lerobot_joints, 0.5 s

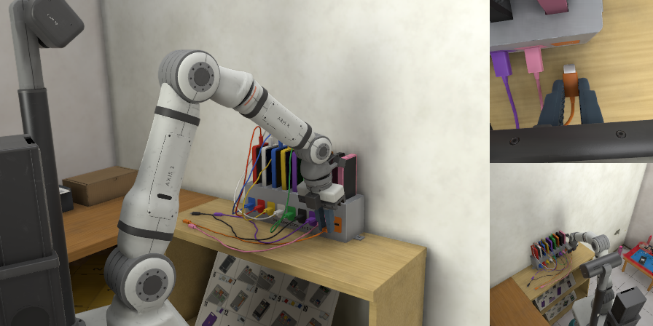R joints -6 14 112 6 39 -16, 568 69 57, 25 9 -96, 32 -95 0, 15. Torso joints 316. Camera -184 -921 532, 45 86 -24, 88 -47 -4
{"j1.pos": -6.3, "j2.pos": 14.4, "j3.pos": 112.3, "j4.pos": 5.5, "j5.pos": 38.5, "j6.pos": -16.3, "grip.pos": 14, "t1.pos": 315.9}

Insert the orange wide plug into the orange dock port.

{"j1.pos": -6.6, "j2.pos": 16.3, "j3.pos": 110.0, "j4.pos": 5.8, "j5.pos": 39.1, "j6.pos": -17.3, "grip.pos": 0, "t1.pos": 315.9}
